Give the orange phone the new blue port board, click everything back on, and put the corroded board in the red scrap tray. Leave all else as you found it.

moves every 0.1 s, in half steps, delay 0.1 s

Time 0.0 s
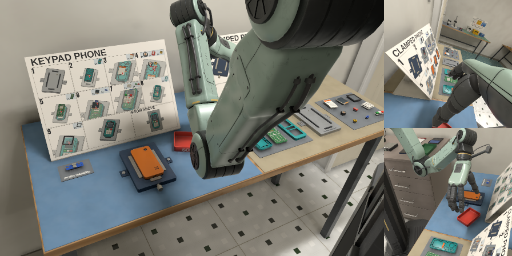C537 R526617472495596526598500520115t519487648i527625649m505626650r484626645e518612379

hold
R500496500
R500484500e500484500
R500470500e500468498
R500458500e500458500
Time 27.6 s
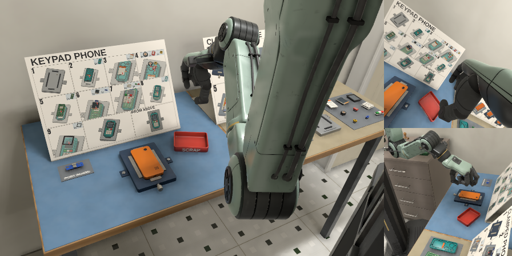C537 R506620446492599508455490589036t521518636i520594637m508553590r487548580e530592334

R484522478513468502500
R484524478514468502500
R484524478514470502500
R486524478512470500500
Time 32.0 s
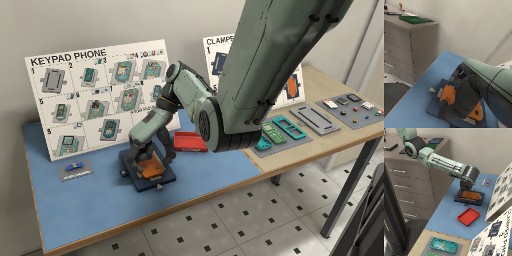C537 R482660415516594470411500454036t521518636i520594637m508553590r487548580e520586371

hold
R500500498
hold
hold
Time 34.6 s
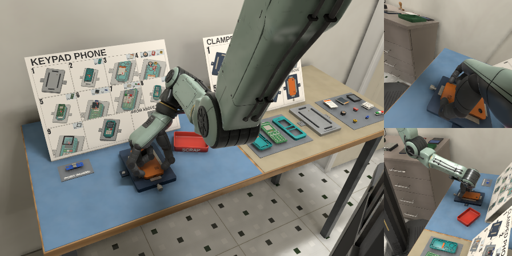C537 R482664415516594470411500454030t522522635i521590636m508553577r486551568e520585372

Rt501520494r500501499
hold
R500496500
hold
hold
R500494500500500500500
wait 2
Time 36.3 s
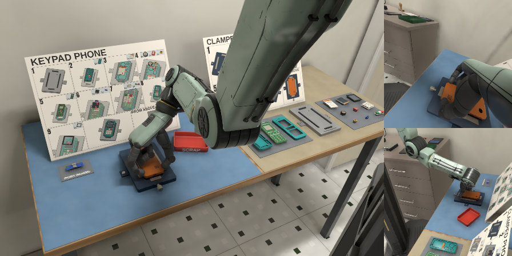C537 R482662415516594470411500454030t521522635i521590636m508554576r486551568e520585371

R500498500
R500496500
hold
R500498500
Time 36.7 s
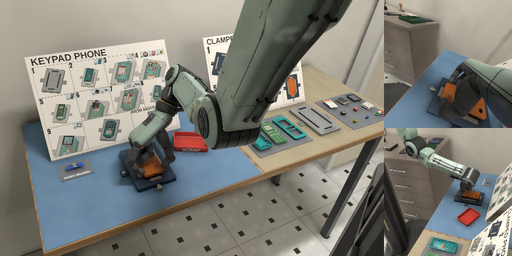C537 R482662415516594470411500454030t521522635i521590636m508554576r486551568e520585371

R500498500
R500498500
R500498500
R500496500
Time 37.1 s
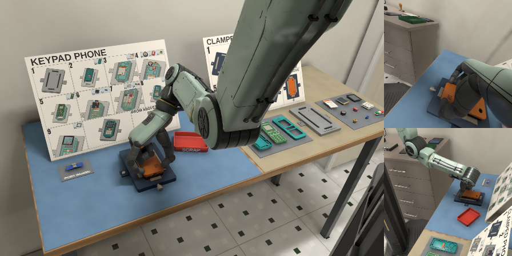C537 R482661415516594470411500454030t521522635i521590636m508554576r486551568e520586371

hold
R500498498
R500498500
R500494500
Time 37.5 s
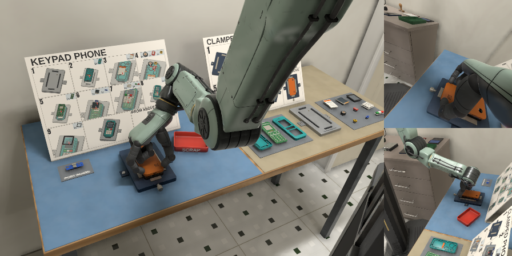C537 R482661415516594470411500454030t521522635i521590636m508554576r486551568e520586371

R500492500
R500490500
R500488500
R500486500
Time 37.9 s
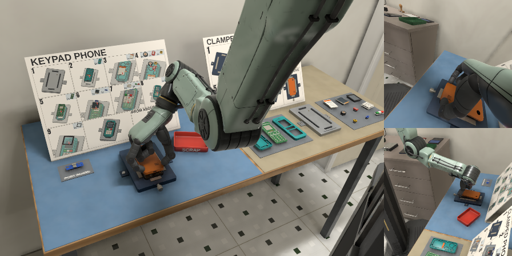C537 R482658415516594470411500454030t521522635i521590636m508554576r486551568e520586370

R500488500
R500492500
hold
hold
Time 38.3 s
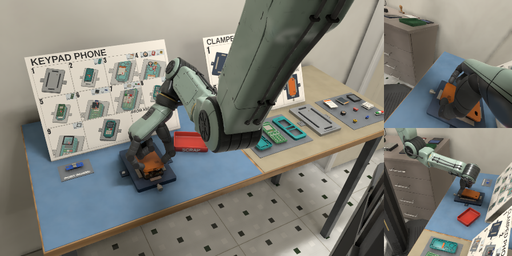C537 R482657415516594470411500454030t521522635i521590636m508554576r486551568e521586370

R500500500
R497500496t501518494i502483494
R481498485502500500500t501516495i502485495
R462498470504498501500t501514496i502487496
R445502455507498503500t500512496i501489496
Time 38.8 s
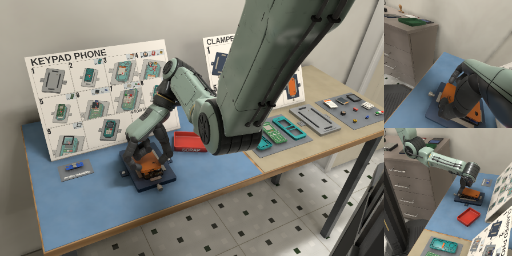C537 R478657411516594471411501454030t522522635i521590636m508554576r486551568e520587366

R434504445509498505500t500511497
R429504439511498504500t500510497i502490497
R427504440509498505500i501491497
R427504440509498505500t500509498
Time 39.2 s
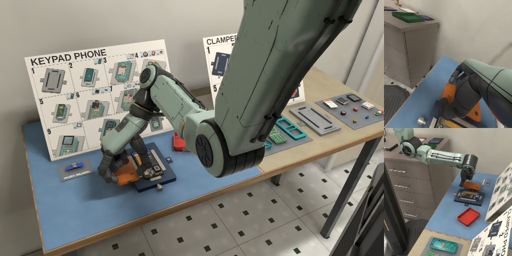C537 R460658397514597479412503452030t521522635i521590636m508554576r486551568e519589356

R427506440509498505500
R429516443509498505500
R439526450507500505500
R462536470505500505500
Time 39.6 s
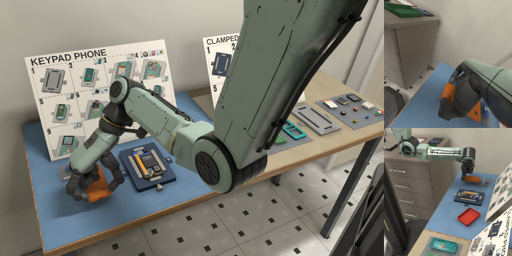C537 R447661387513598485413504451030t521522635i521590636m508554576r486551568e519590350

R488540490
R500532500
R500518502
hold
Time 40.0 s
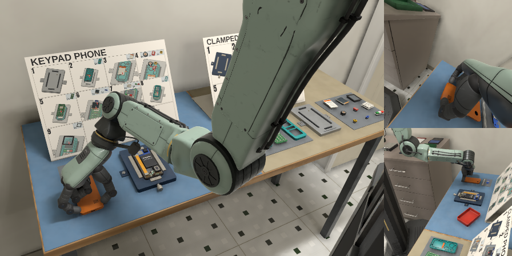C537 R445668386512598486413503451031t521522635i521590636m508554576r486551568e518590351

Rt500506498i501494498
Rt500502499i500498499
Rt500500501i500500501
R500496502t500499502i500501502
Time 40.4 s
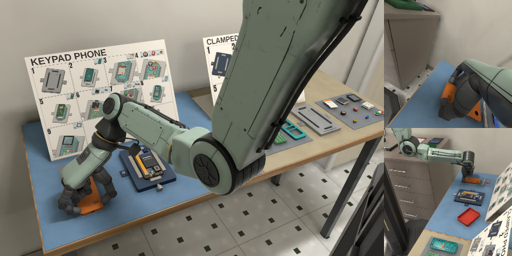C537 R445668386511598486413503451031t521522635i521590636m508554576r486551568e518590351

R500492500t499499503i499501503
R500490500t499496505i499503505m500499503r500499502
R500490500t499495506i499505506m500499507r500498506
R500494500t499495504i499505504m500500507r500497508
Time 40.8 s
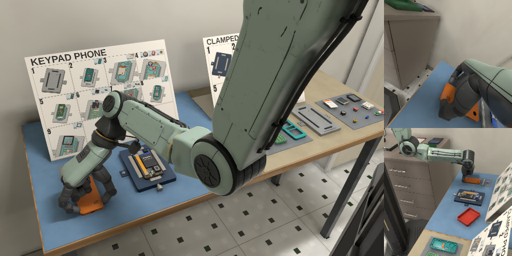C537 R445666386511598486413503451036t520518640i520594641m508553579r487550570e518590350

Rm500500507r500498508
Rm500500506r500499506
Rt500499500i500501500m500499506
R500496500t500501496i500499497r500500502
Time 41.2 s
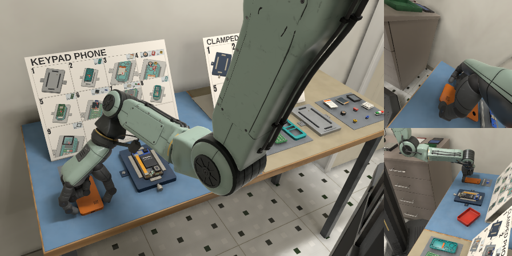C537 R445666386511598486413503451040t520515642i519597643m508553588r487548579e518590350

R503474506t502506489i502496492
R509456517500502500500t502509487i502492488
R523466549498504500500t502510491i502491491
R536486579498506498500t501510496i502491495
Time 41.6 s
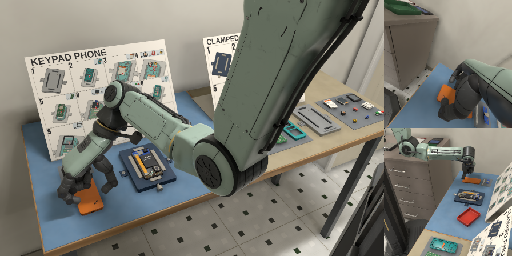C537 R448659391511598486412503452027t522524629i522589631m508552589r487548580e519590351

R541496594497508496500t500508499i501490499
R543500596497508496500t500505500i501490500
R545500596500506498500t500503500i501489500
R545500596500506498500t501504500i501495500
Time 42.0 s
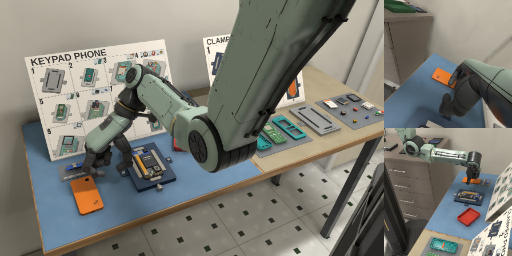C537 R458659414511598483409503458011t522533629i524575631m508552589r487548580e516587364

R543500596500508498500t500507500i500496500
R540502590500508498500t500498500
R530508568t500500498i501495498m500500498r500500498
R519512541502502498500t500499500i500499500m500500501r500500501
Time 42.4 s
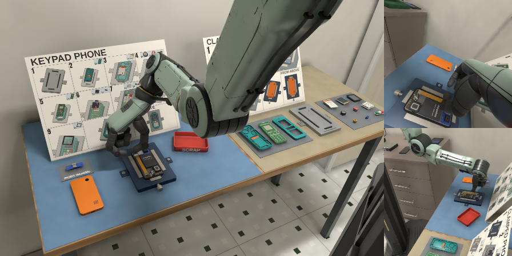C537 R465660430510598481408502462009t522534628i524572630m508552589r487548579e514581379

R510510521502502498500t500503500m500500501r500500501
R503504508t500504501m500500501r500500501
Rt500505500
Rt500502499i500497499m500500499r500500499
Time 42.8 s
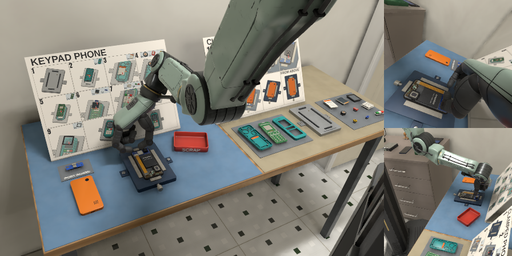C537 R467661433511598482407503463004t522539629i524572631m508552590r487548580e514580382

Rt500501500i500500499m500501500r500501500
Rt500501500i500501500m500500501r500501500
R500500500m500500501r500500501
hold
R500502500
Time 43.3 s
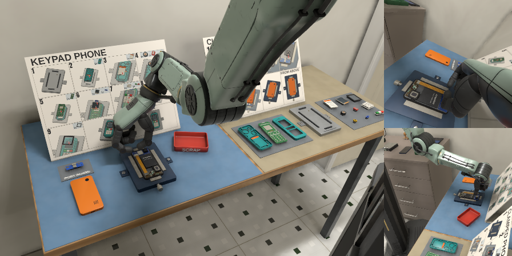C537 R467661433511598482407504463003t522540629i524573631m508552590r487548580e514580382

R500514500
R500526500
R500524500
R500514502
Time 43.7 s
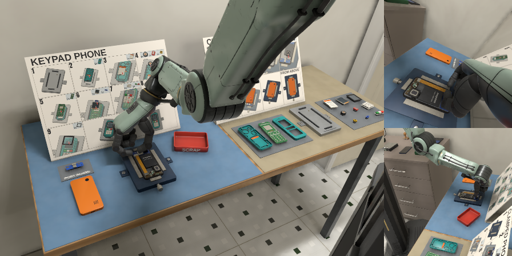C537 R467665433511598482407504463003t522540629i524573631m508552590r487548580e514579384

R500506500
R500502500
Rt500501500i500498500
Rt500505500i500495500
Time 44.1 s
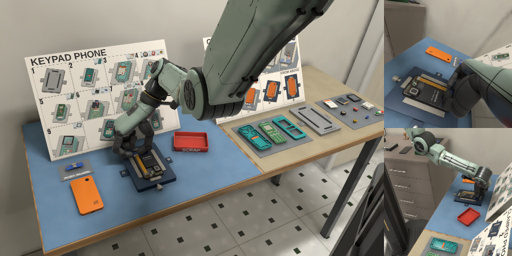C537 R467666433511598482407504463002t522541628i524572631m508552590r487548580e513579384

hold
Ri501495500
Rt500498500i501495500
Ri500498500
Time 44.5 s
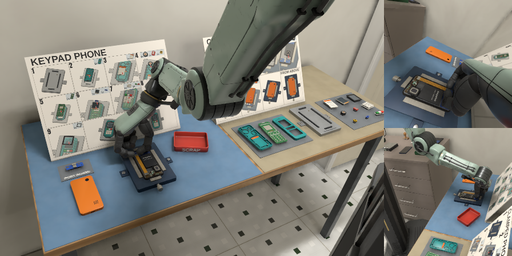C537 R467666433511598482407504463000t522543629i525567631m508552590r487548580e513579384

Rt500504498i500496498m500500498r500500498
Rt501510496i501494495m500499496r500500496
Rt501513494i502490494
Ri502490493m500500496r500500496
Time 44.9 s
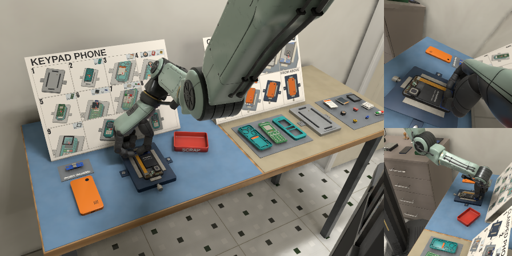C537 R467666433511598482407504463000t522543629i525567631m508552587r487548577e513579384

Rt502513494i503488493m500500496r500500497
Rm500500496r500500497
Ri502488493m500500496r500500497
Rm500500496r500501497
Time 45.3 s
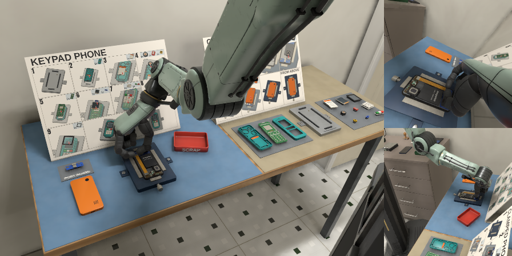C537 R467666433511598482407504463000t523543629i527567631m508552582r487548573e513579384

R499500496
Rm500500497r500501497
R498498500
Rm500501498r500501497
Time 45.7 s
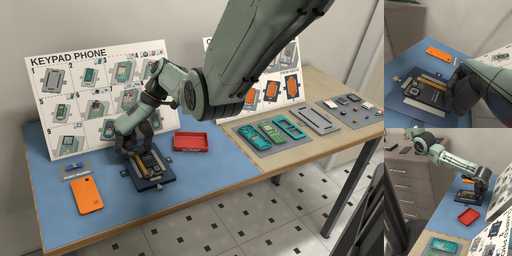C537 R467666433511598482407504463000t521543629i524567632m508552578r487550570e514579384

R498496500
hold
R500496500t502511495i502490494m500502498r500501499
R500496500t502508496i502493496
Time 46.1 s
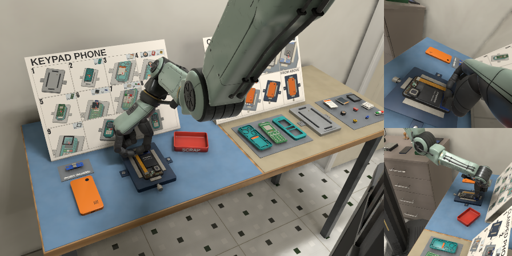C537 R467665433511598482407504463000t522543629i525567631m508554576r487551567e514579384

R500496500t502507497i501494497m500501499r500501499
hold
hold
R500496500
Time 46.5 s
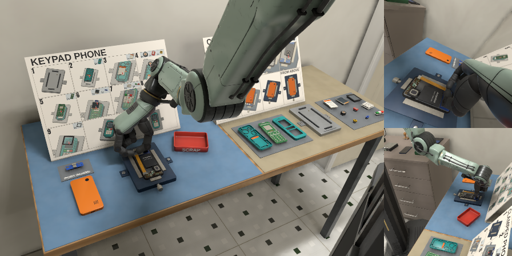C537 R467665433511598482407504463000t523543630i524567631m508554575r486552567e514579383

R500492500t501506497i501495497
R500490500r500500501
R500486500m500500501
R500486500t501505497m500499502r500500502
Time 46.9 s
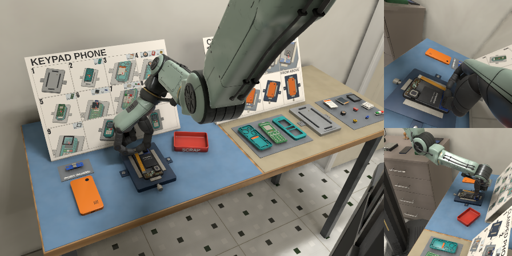C537 R467663433511598482407504463000t523543630i524567631m508554576r486552567e514580382

R500486500r500499502
R500492500i501496498m500499502
Rt500505498
Rr500500501
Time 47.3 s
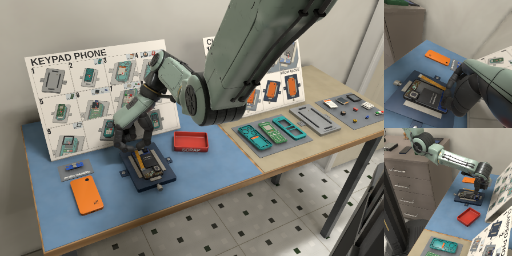C537 R467661433511598482407504463000t523543629i525567631m508553578r487551569e514580382

Rm500500501
R497498496
R485492484500498498500m500500501
R466488469500494498500
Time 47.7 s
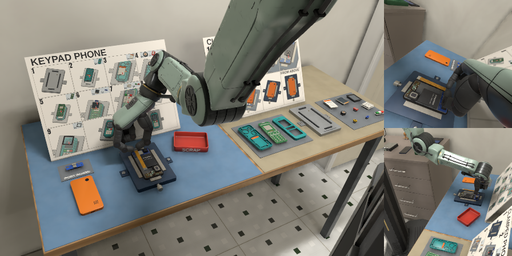C537 R465660431512598482408504462000t522543629i525567631m508553579r486551570e514581381

R447492452502490500500
R433500441502490498500
R433518441500490498500
R442534449500490500500
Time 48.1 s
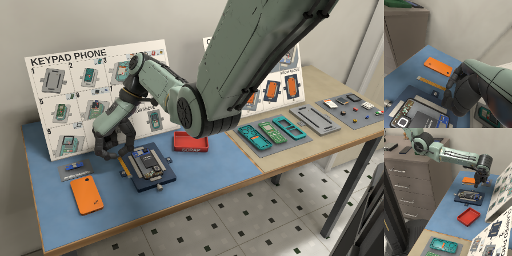C537 R452661420515598484411506455000t522543629i525567631m508553579r486551570e509582375

R466546469t501506497i501495497
R490550490i501494497m500501498r500500499
R500536500t501507496i501494496r500500498
R500518502t501508496i501493496m500501498r500501498
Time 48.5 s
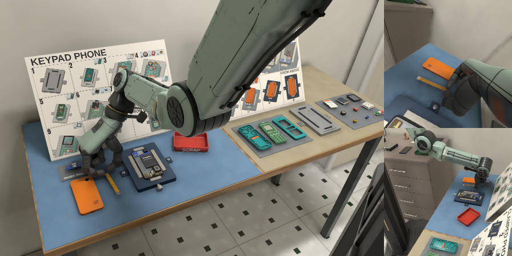C537 R448670416515598484412506453000t522543629i525567631m508554577r486551569e506581376

R500506502i501492496m500500498
R500502500500500500500t501506497i501494497m500500499
Rt500502499i500498499m500500501r500499500
Rt500499500i500501500r500499501
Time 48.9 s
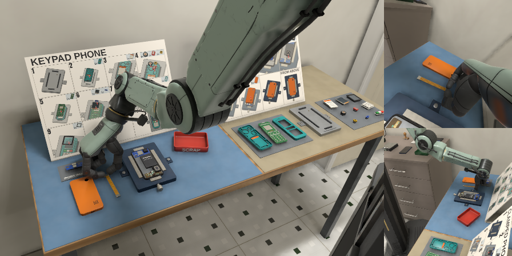C537 R448671416515598484412506453000t522543629i525567631m508554576r486552568e505581377

Rm500500501
Rt500499500i500502500
Rt500497500i500505500m500500502r500499503
Rm500499506r500499506
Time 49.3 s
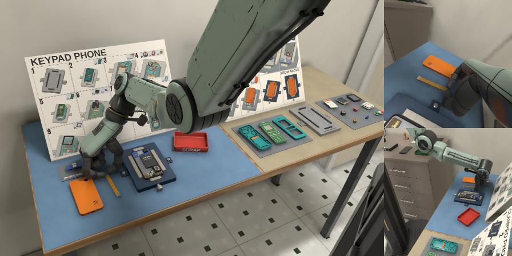C537 R448671416515598484412506453001t522541629i525569631m508554578r487551570e505581377

Rt500499500m500500507r500499507
Rt500500499m500499506r500499505
Rm500499504r500499503
Rm500499503
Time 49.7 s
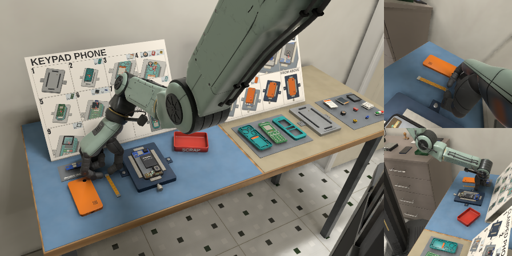C537 R448671416515598484412506453003t522540629i525572631m508552587r487549577e505581377

Rm500500503r500500502
Ri499500499r500500502
Rm500500502
hold
R500496500r500500501
R500474500
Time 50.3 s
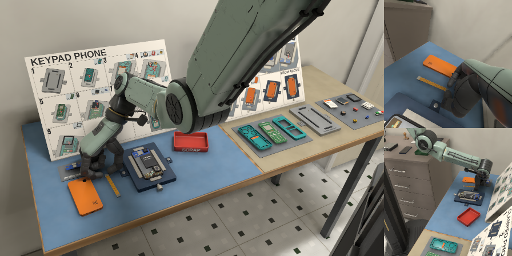C537 R448671416515598484412506453003t522540628i524572630m508552589r487549579e506581377

R506452501t500498500i500502500
R529446503505502503500t500497500i500503500
R556454505507504507500
R580472506510504508500
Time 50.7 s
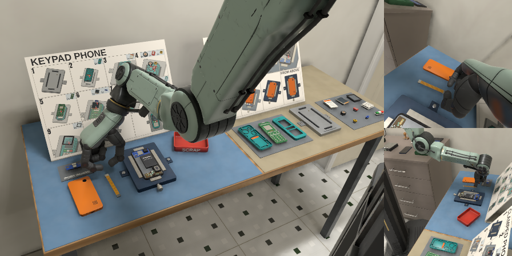C537 R454660417512598487411505455006t522538628i524575630m508552589r487549580e512585369

R597490510512504510500
R605500510512506510500
R603502511514506510500
R581508508511504506500
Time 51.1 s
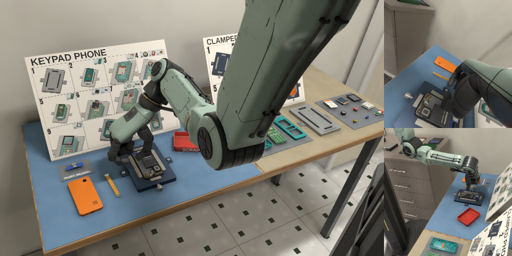C537 R473659419504600495409501458007t522538628i524575630m508552589r487549580e524590357

R552514505507502503500
R527514503
R513508502502500500500
hold
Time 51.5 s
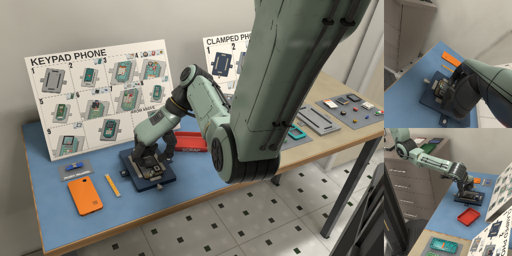C537 R483661420500600500408500460007t522538628i524575630m508552589r487549580e526590355

hold
R500500500
hold
hold
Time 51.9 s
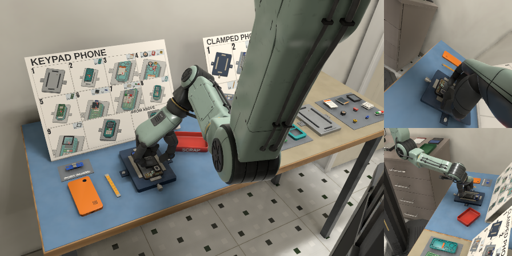C537 R483661421500600500408501460007t522538628i524575630m508552589r487549580e526590355

R500514500
R500526500
R500524500
R500514502
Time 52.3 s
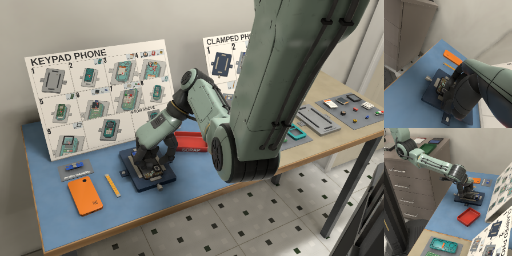C537 R483665421501600500408501460007t522538628i524575630m508552589r487549580e526590355

R500508500
hold
hold
Rt500502500i500499500
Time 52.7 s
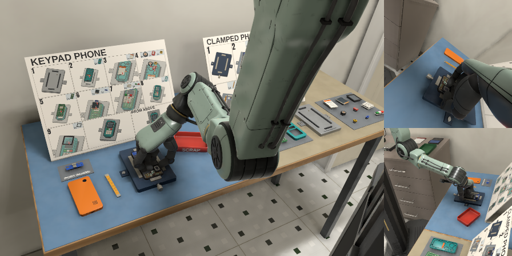C537 R483666421501600500408501460007t522538628i524575630m508552589r487549580e526590356

Rt500506500i500495500
Rt500505500
Rt500499500i500495500
Rt500499499i500499499
Rt501503498i501496498m500500499r500500499
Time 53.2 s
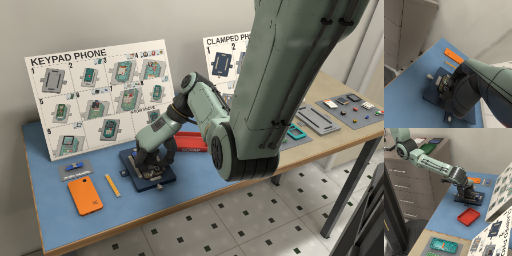C537 R483666421500600500408500460004t522539629i524571631m508552589r487549580e526590356

Rm500500497r500500497
hold
Rt500505498i500496498m500500497r500500497
Rt501506498i501495498m500500497r500501497
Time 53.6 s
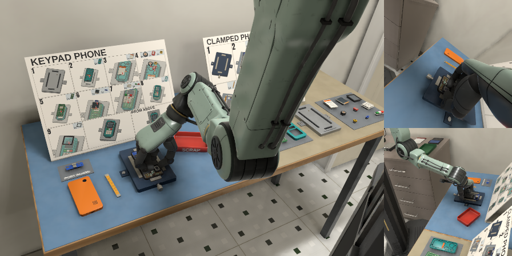C537 R483666421500600500408501460003t522539629i524571630m508552586r487549577e526590356

Rm500500497r500501497
Rt501507497i501494497m500500497r500501497
hold
Rt501508497i501492497m500500498r500500498
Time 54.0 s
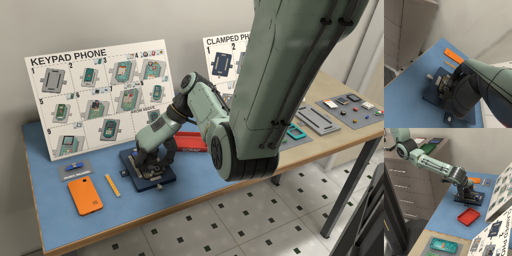C537 R483666421501600500408501460003t522539629i524571631m508552582r487550572e526590356

R500498500
Rt501510496i502491496m500501498
R500498500
R500496500t501512495i502490495m500501498r500501498
Rt501512494i501489494m500500498
R500496500
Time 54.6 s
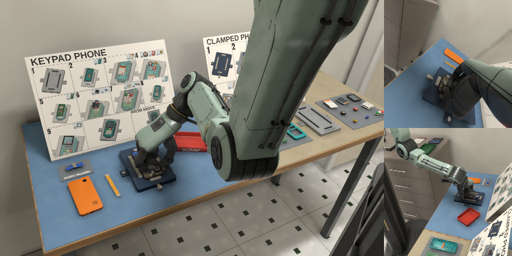C537 R483665421501600500408501460003t522540629i524571631m508554579r487551570e526590355

R500496500t502513493i502488493m500500498r500500499
R500496500
Rt502515493i503487493m500500498r500501498
R500498500
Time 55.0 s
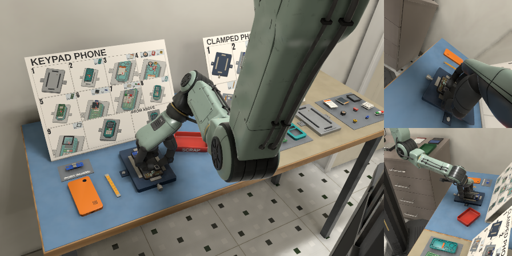C537 R483665421501600500408501460003t522540629i524571631m508554577r487551569e526590355

hold
R500498500
hold
hold
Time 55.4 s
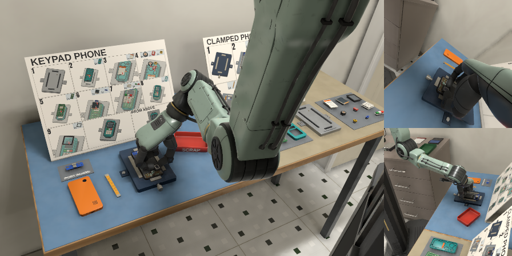C537 R483664421501600500408501460003t522540630i526571631m508553576r487552568e526590355

R500498500
R500494500t502512494i501488494m500501499r500500499
R500490500t501511494i500489494
R500486500i500490495
R500484500t501510495
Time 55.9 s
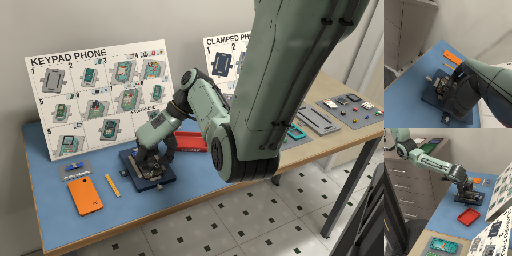C537 R483662421500600500408501460004t522540630i524571631m508554576r487552567e526590355

R500486500498500500500i502491496
hold
hold
R500500500t501509495
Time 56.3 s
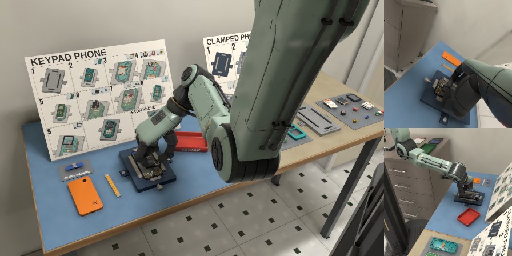C537 R483661421500600500408500460004t522540630i525571631m508554576r487552567e526590355

hold
R502498502
R518492509i501492496
R538488520t502509496
